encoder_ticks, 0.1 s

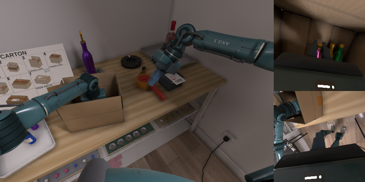R joints 85 53 -87 89 -62 73 25, 492 -185 986, -6 56 -82, 8 -82 -57, 0. L joints 67 6 -85 47 61 -68 -134, 610 63 780, 22 1 -98, 1 -100 -1, 15. Torso joints 404. Base. Head -15 44. Camera 109 -21 1336, 70 -19 -69, -26 -97 0
3017,2651,1058,3066,1343,2874,2338,0,2810,2114,1085,2580,2746,1275,519,15,404,0,0,2048,1877,2548

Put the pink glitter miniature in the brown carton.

3017,2651,1058,3066,1344,2874,2337,0,2802,2091,1083,2548,2739,1290,517,0,404,0,0,2048,1877,2548
